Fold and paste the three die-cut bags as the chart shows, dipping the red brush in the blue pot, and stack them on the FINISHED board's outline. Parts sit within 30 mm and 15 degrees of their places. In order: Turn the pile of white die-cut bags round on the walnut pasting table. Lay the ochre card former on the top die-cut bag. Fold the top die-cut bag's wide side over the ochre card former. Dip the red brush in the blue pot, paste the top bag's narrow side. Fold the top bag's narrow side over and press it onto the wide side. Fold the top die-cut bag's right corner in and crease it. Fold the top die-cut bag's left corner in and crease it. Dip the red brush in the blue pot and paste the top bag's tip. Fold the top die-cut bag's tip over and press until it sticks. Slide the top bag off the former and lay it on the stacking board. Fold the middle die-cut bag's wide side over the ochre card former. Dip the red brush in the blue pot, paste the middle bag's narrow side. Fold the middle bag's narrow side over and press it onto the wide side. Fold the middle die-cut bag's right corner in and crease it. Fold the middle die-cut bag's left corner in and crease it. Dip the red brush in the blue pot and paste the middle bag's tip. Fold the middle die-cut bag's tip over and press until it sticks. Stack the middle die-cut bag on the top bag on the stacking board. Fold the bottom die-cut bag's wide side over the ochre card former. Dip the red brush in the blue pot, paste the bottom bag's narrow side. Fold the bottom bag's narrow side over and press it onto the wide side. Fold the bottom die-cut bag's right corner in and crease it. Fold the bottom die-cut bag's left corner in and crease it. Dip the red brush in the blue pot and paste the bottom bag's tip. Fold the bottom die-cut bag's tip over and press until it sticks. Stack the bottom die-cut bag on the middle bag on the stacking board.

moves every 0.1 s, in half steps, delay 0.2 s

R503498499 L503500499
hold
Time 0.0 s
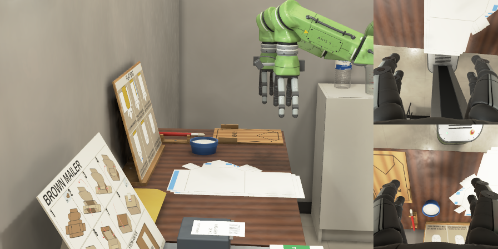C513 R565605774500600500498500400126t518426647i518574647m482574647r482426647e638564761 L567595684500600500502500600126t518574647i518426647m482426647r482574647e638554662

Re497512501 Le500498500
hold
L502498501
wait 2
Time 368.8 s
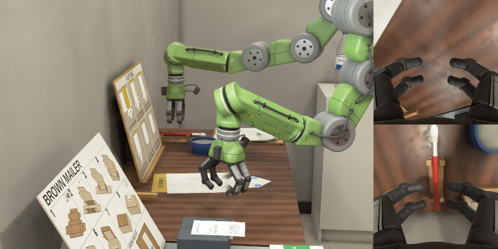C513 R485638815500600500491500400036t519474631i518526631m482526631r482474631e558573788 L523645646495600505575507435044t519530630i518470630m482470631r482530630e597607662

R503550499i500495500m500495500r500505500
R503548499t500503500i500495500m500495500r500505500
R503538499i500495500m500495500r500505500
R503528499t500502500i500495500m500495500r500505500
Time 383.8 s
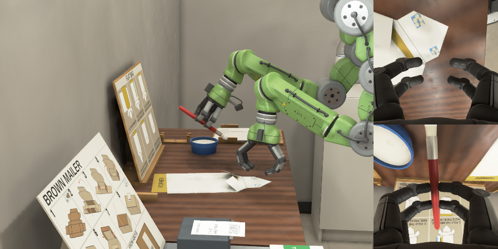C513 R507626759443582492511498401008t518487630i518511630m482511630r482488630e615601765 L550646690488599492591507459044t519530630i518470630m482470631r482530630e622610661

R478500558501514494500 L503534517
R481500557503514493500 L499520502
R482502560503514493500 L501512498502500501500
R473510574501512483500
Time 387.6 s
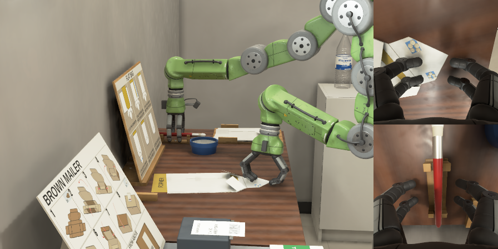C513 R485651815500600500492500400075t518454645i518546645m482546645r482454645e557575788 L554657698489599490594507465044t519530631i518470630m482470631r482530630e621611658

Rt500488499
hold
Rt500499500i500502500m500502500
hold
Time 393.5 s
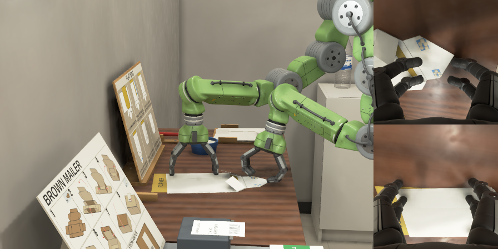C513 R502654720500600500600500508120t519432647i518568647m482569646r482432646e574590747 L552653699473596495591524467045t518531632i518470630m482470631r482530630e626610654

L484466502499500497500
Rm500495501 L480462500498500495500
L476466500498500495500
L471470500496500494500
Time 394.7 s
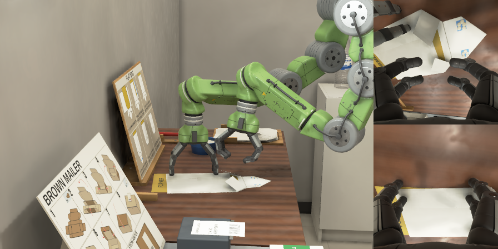C513 R502654720500600500600500508120t519432647i518568647m482569646r482432646e574590747 L533639698483598491595514472043t518530631i518470630m482470631r482530630e606610669

Rm500494502 L460536495500492504500
L467538496500494509500
Rm500494502r500501500 L470538498502498510500
Rm500493502 L478536499
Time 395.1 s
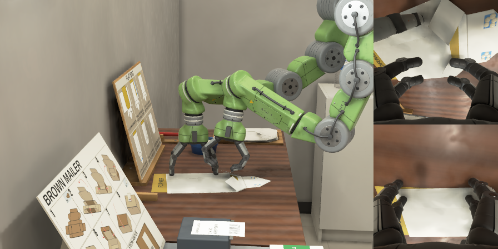C513 R502654720500600500600500508120t519432647i518568647m482569646r482432647e574590747 L524646696482598490596515478043t518530631i518470630m482470631r482530630e600611671

L493534497
L513526491
L532516484
Rr500501501 L540506481
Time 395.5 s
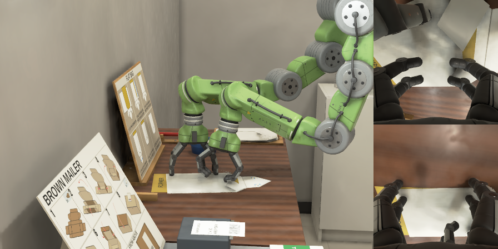C513 R502654720500600500600500508120t519432647i518568647m482569646r482432646e574590747 L520654696479597490596518479043t518530631i518470630m482470631r482530630e601612671

L537502482t500501500
L522500490
hold
Rr500502501 L500500500
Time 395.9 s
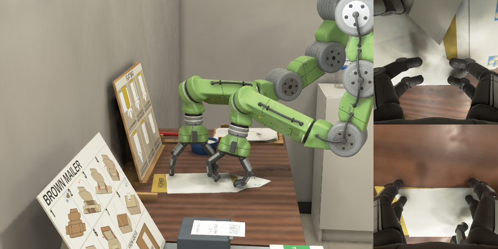C513 R502654720500600500600500508120t519432647i518568647m482568647r482431647e574590747 L527655692479597491596519479043t518530631i518470630m482470631r482530630e608612667

hold
Rm500493502
Rr500502500
L510486502498502499500
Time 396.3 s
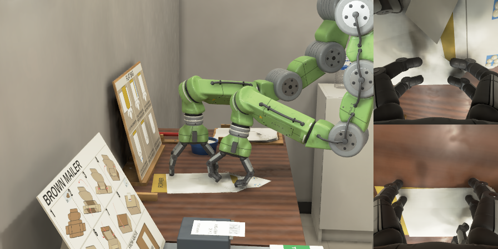C513 R502654720500600500600500508120t519432647i518568647m482568647r482431647e574590747 L527655692479597491596519479044t518530631i518470630m482470631r482530630e609612667

L524460506499506497500
Rm500492502 L547452512499508493500
Rr500503501 L574468516497508492500
L590484519497508492500
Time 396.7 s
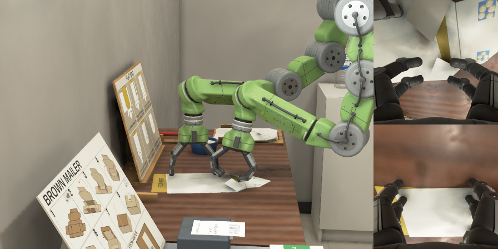C513 R502654720500600500600500508120t519432647i518568647m482569647r482431646e574590747 L531650692480598491596517476044t518530631i518470630m482470631r482530630e610612667

L596488521498510490500
L580506518498510490500
L554538511498508490500
L528550506499506493500
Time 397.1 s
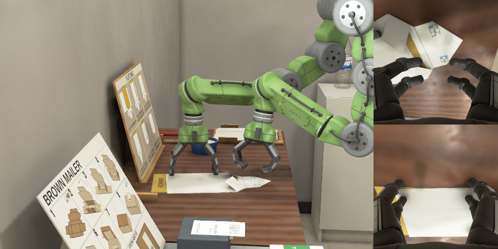C513 R502654720500600500600500508120t519432647i518568647m482568647r482431646e574590747 L549647696485598490595512469044t518530631i518470630m482470631r482530630e617611662

L509540504
L501526503
L499516502
L502508501
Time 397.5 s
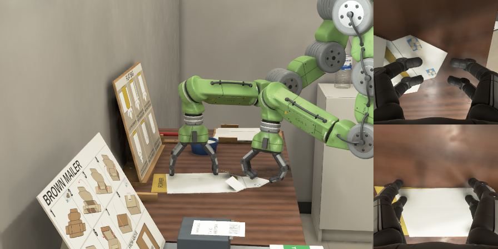C513 R502654720500600500600500508120t519432647i518568647m482568646r482432646e574590747 L554655698488599489594508466044t518530631i518470630m482470631r482530630e621611659

Rm500492502r500504501 L502504501
L502502501
hold
hold
L497500503
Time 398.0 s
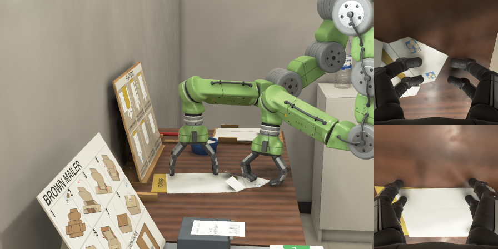C513 R502654720500600500600500508120t519432647i518568647m482568646r482432646e574590747 L554657698488599490594507466044t518530630i518470630m482470631r482530630e621611658

L494500504
L490500507t500500501
L490500507499500502500
Rr500504502 L496496505503500512500
Rm500491502 L502488501507500523500
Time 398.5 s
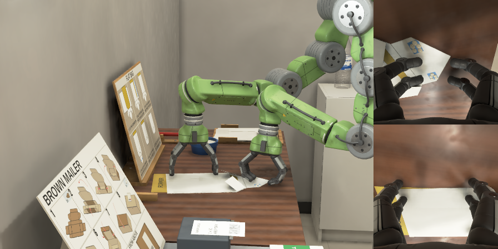C513 R502654720500600500600500508120t519432647i518568647m482568646r482432646e574590747 L553657698489599490594507466044t518530630i518470630m482470631r482530630e620612659

L502484501509500524500t500499501
L502484501507500519500
L497482503
L495478502t500498499
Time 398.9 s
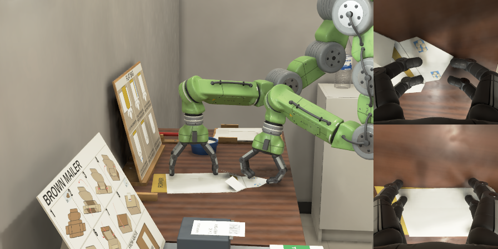C513 R502654720500600500600500508120t519432647i518568647m482568646r482432647e574590747 L552655699477597494592520466045t518531631i518470630m482470631r482530630e624611655

Rm500493502r500505501 L488470503
L481464503499500497500t500497499
L477462503497500497500
L473464501498498495500t500495498
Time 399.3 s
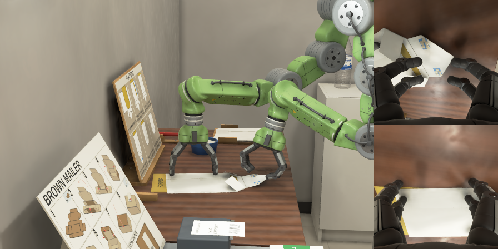C513 R502654720500600500600500508120t519432647i518568647m482567646r482431647e574590747 L551651699473596495591524467046t518532632i518470630m482470631r482530630e625611655

Rm500496502 L467468500498498495500
Rr500503500 L461472500497498492500
L458478496496496494500t500496499
Rm500497501r500501500 L455482493498492495500t500500501
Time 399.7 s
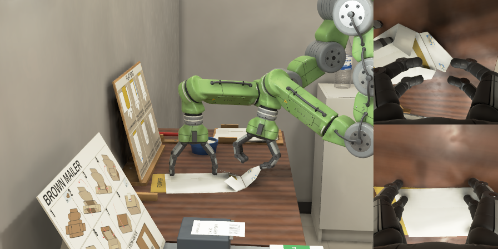C513 R502653720500600500600500509120t519432647i518568647m482565647r482433647e574590747 L546643699477597494592520467045t518531630i518470630m482470631r482530630e618611661

Rm500497501 L455490493498492495500t500502501
Rm500498501 L457496494497492497500
Rr500500501 L454506495498490499500
L452518494500490500500
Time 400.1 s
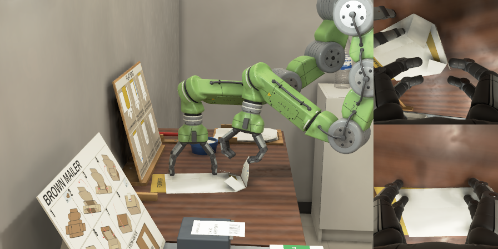C513 R502654720500600500600500508120t519432647i518568647m482566647r482434647e574590747 L536639698482598492594515470042t518528630i518470630m482470631r482530630e608610668

Rm500499500r500499500 L457530494501492503500
Rm500500499 L463536494502492505500
Rr500498499 L467538496501494507500
Rm500501500 L470538498500498509500
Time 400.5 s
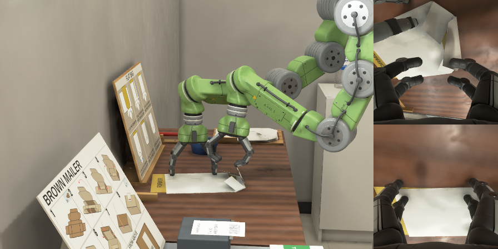C513 R502653720500600500600500508120t519432647i518568647m482566648r482434647e574590747 L526643697483598490596514476043t518530630i518470630m482470631r482530630e601610671

L478536499501500507500
Rm500502501r500498500 L492534499
Rm500502500 L513526491
L532516482
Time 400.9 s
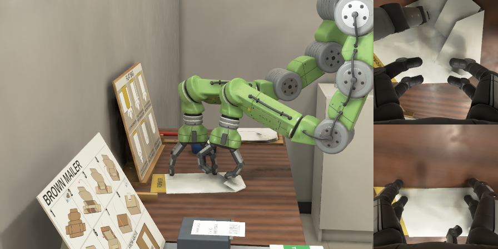C513 R502654720500600500600500508120t519432647i518568647m482566647r482433647e574590747 L520651696479597490596518479043t518530630i518470630m482470631r482530630e600612671

L540506481
Rm500502500 L537502482
L523502488t500502501
Lt500503501
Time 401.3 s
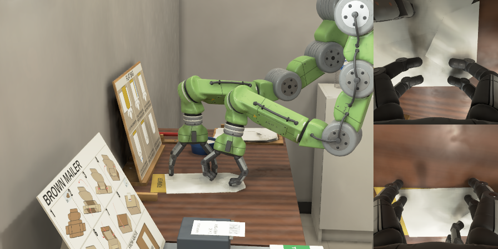C513 R502654720500600500600500508120t519432647i518568647m482566647r482431647e574590747 L524655693479597491596519479042t518528630i518470630m482470631r482530630e606612668

Rm500503499 Lt500503502
hold
R505504502t500503500i500497500m500500499r500502500 L503502499500504500500t500503502
R505494502t500508500i500492500m500493500r500508500 L503502503498516499500t500504502
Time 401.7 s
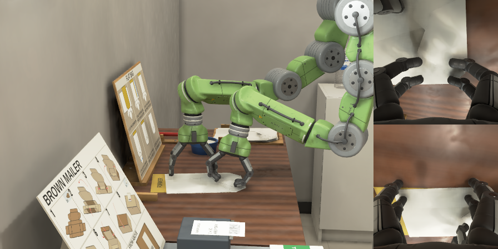C513 R502654720500600500600500508120t519432647i518568647m482567647r482431647e574590747 L527655692479597491596519479042t518528630i518470630m482470631r482530630e609613667

R505482502502504501500t500511500i500488500m500488500r500512500 L501502507498530499500
R502480505500516500500t500509500i500488500m500488500r500512500e499500502 L502502510498538499500
R501486512500530500500t500506500i500488500m500488500r500512500e498502504 L505502509499540497500
R500490515500538500500t500504500i500488500m500488500r500512500 L505502509499540497500t500504502
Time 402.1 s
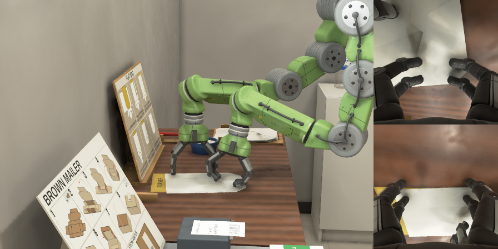C513 R502652720500600500600500507104t519440647i518560647m482561647r482438647e575590747 L527655693478597493593518469043t518529630i518470630m482470631r482530630e609613667

R499490517500538500500t500505500i500488496m500488497r500512498 L504502511501540498500
R500492515500538500500t500506500i500488491m500488492r500512493 L506502511500540500500t500504502
R500492515500538500500t500508500i500494494m500490491r500512489 L507502510498538499500
R500492515500538500500t500509497i500496493m500495493r500505493 L507502510499538497500
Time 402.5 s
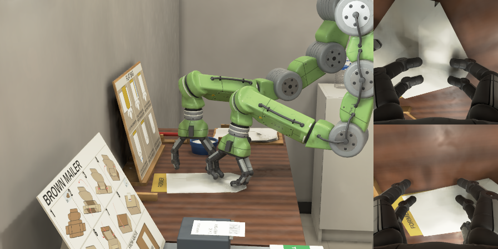C513 R502650722500600500599500486084t519446647i518547647m482548647r482451647e575590749 L527655694479598498583517446044t518530630i518470630m482470631r482530630e609612667

R500490515500538500500t500509493i500497495m500497495r500503495 L507502510501540498500t500503502
R500492515501538498500t500509490 L509502509501540498500t500503502
R501492513500538500500t500505493r500501498 L509502509499540497500
R502492510500538500500t500504495r500499500 L509504509499540497500t500502502
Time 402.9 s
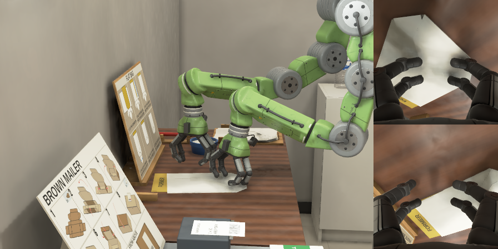C513 R502648726500600500589500455061t519459644i518536636m482536636r482464637e575589750 L528655697481598504562516423045t518531631i518470630m482470631r482530630e609612667

R506494507500538500500t500503502i500494498m500494498r500506498 L510502507501540498500
R510498502500538500500t500499502i500500499m500500499r500500499 L512502508501538498500
R512500499500538500500t500500499i500499500m500499500r500501500 L512502508501538498500
R512500497500538500500t500500496i500503501m500503501r500497501 L513502506501540498500t500502501
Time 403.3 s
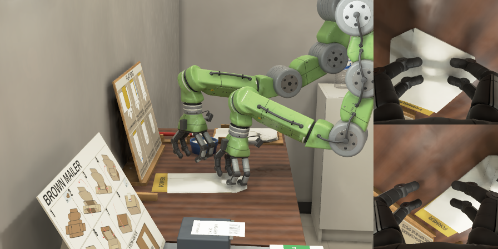C513 R502647728500600500573500432052t519465637i518534634m482534634r482466635e575588751 L530655699485598509538514409044t518530631i518470630m482470631r482530630e609612667

R514500498498538499500 L513502506499538497500
R515498496498536499500r500499500 L509506504492524494500
R514500498500536500500 L505508502487510490500
R512500497500538500500 L504510502484502486500t500502501
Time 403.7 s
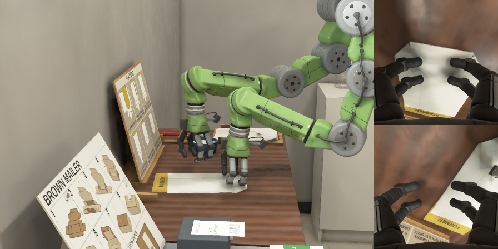C513 R504647728500600499551499414053t519465635i518534635m482534635r482466635e578588751 L532655701490599512512514402044t518530631i518470630m482470631r482530630e609612667

R514500498500538500500 L504512500484500486500
R515498496500538500500 L504516500488500492500t500502501
R514500498500536500500 L506518501
R508500497500522500500 L505518498
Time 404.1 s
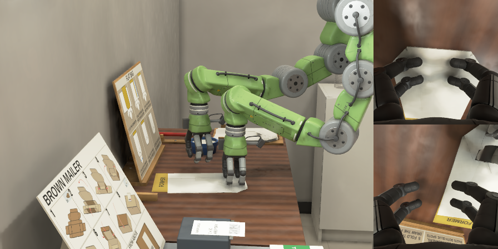C513 R507647727500600499525499403053t519465634i518535635m482535635r482465635e580588752 L532657701499600502509502400044t518530631i518470630m482470631r482530630e603611670

L505518498i500499501
Li500499502r500499501
hold
Lm500499502r500499502
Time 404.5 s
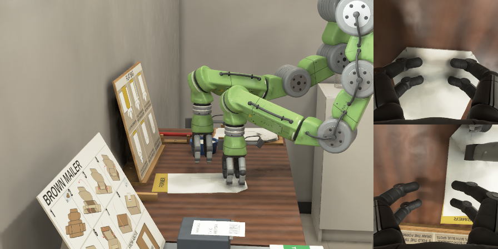C513 R509647727500600499508499400053t519465634i518535635m482535635r482465635e582588752 L532657701499600500509500400044t518531630i518471629m482470630r482531630e602611670

hold
Lt500500503i500498503
hold
Lm500499502
Li500498503m500499502r500499502
hold
hold
Li500498503r500499502
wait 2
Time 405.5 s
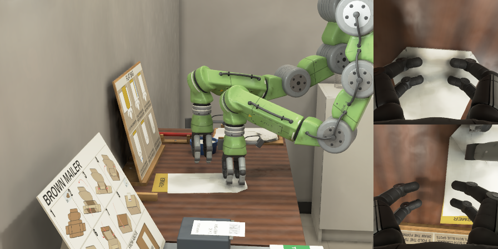C513 R509647727500600499509499400053t519465634i518535635m482535635r482465635e581588752 L532657701499600500509500400044t518530631i518470630m482470631r482530631e602611670

Lm500498502
Li500497503
hold
Lt500500502
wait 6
R498500499 Li500497503
hold
Lr500500501
R500502500
hold
hold
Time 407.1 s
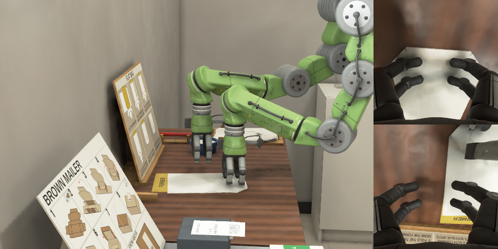C513 R508647727500600499509499400053t519465634i518535635m482535635r482465635e581588752 L532657701499600500509500400044t518530631i518470630m482470631r482530631e602611670

Lt500501501m500498501
hold
hold
Li500496503
hold
hold
Lr500501502
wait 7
Lt500501502
Li500496504
hold
hold
L505516498
L505512498
L505510498r500502502
L507508499
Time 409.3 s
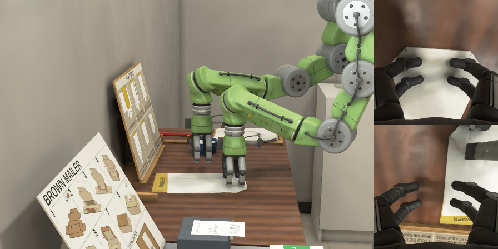C513 R508647727500600499509499400053t519465634i518535635m482535635r482465635e581588752 L532657701499600500509500400044t518530631i518470630m482470631r482530630e601611670

L507506499m500499501
hold
Lt500501500i500495502
Lr500502501
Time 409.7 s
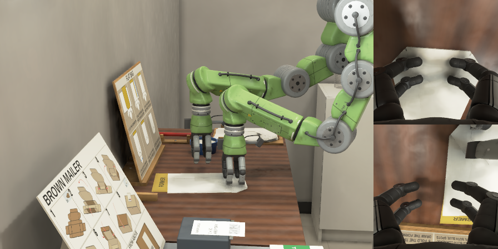C513 R508648727500600499509499400053t519465634i518535635m482535635r482465635e581588752 L532657701499600500509500400044t518530632i518470631m482469631r482530631e602611670

Lt500501500
L504506500i500496502m500501500
Lt500501500
Lt500501499r500502500
L504504500t500499499i500503499m500502499r500497498
Lt500495498i500509497m500508497r500491497
Lt500493497i500513495m500511495r500487495
Lt500501501i500498501m500498501r500503501
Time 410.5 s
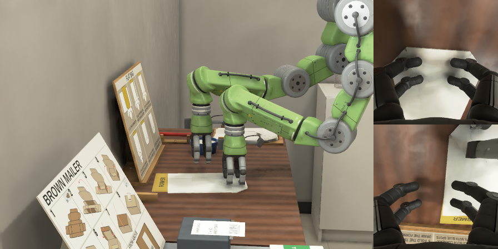C513 R508648727500600499509499400053t519465634i518535635m482535635r482465635e581588752 L533657701500600500509500400044t518530631i518470631m482470631r482529630e602611670

Li500493502m500494502
Lt500504502
Lt500503501i500495501m500496501
L503500499m500497501r500503501
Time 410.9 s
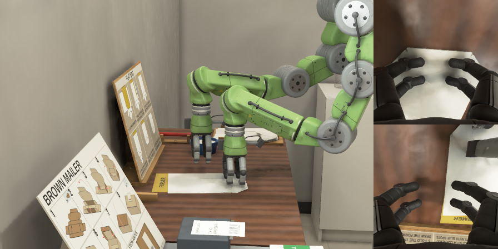C513 R508647726500600499509499400053t519465634i518535635m482535635r482465635e581588752 L533657701499600500509500400040t518529630i518473630m482472630r482527630e602611670

Li500497501
hold
L502500501t500501500r500502501
hold
Lt500499500
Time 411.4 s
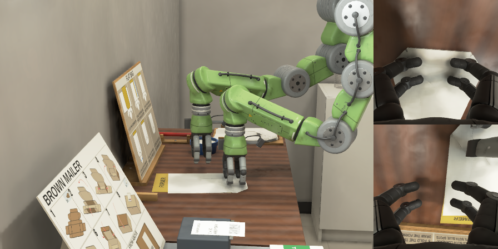C513 R508648726500600499509499400053t519465634i518535635m482535635r482465635e581588752 L533657701499600500509500400046t518531631i518469630m482470631r482530631e602611670

Li500499501
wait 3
Li500500501
Lr500501500
R504498500 Lm500501500
hold
R502498501
L501500498
L501496498t500502500i500497501m500498500r500502500
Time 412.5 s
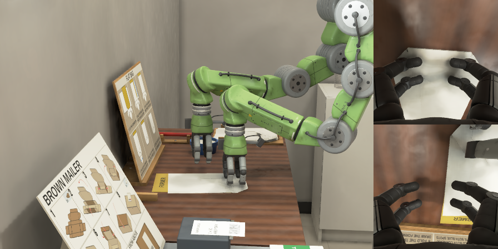C513 R509647726500600499509499400053t519465634i518535635m482535635r482465635e582588752 L533657701500600500509500400044t518530631i518470631m482470631r482531631e602611670

L502482501t500506506i500490509m500492508r500508508
L499470497t500510512i500484516m500487515r500513515
L490468484501502498500t500515514i500488512m500488513
L479474469500502496500t500517509i500486506m500483507r500516507
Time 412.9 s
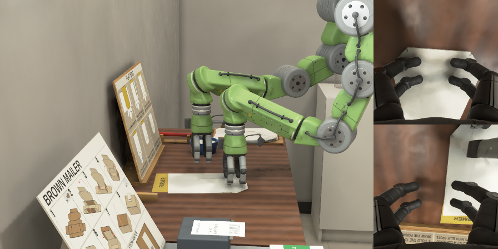C513 R508647727500600499509499400053t519465634i518535635m482535635r482465635e582588752 L533655701500600500509500400051t518532632i518466634m482467633r482534633e602611670

L474478460500502496500t500518504i500485502m500483503r500517503
L474482460500500496500
L470482464500500496500t500508500m500493500
L467484470500502496500t500503500
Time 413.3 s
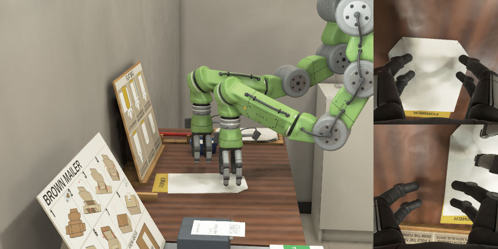C513 R508647727500600499509499400053t519465634i518535635m482535635r482465635e582588752 L529650695502600500508500400091t518553647i518446647m482446647r482554646e598609671

L467484472500502496500
L464486473500500496500
L460490477500500496500
L456492487500502496500
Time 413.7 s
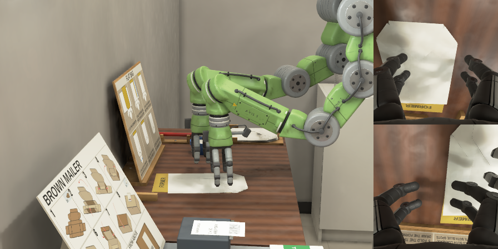C513 R508647727500600499509499400053t519465634i518535635m482535635r482465635e582588752 L522647688506600501507500400105t518560647i518440647m482440647r482560647e591606671

L454494490500502496500
L453494492
L452496494499500497500
L451498496500502496500
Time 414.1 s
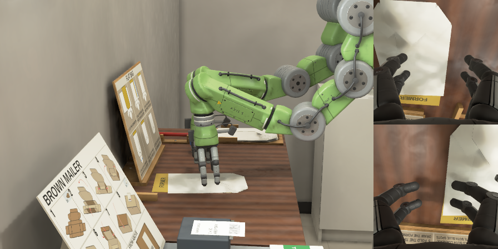C513 R508647727500600499509499400053t519465634i518535635m482535635r482465635e582588752 L512645684510600501506500400105t518560647i518440647m482440647r482560647e580602671

L451498496500502496500
R501500498 L451498497
R503502488 L454500505501500498500
R504504477 L457500513502500496500
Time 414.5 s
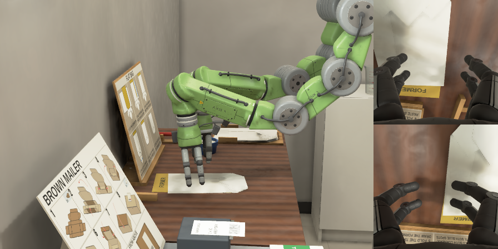C513 R508647727500600499509499400053t519465634i518535635m482535635r482465635e582588752 L502645683513599501505500400105t518560647i518440647m482440647r482560647e569598672

R506504472 L459500519500502496500
R504504471 L460502519499502497500
R504504471 L463506527501502498500
R506504472 L467506535501502498500
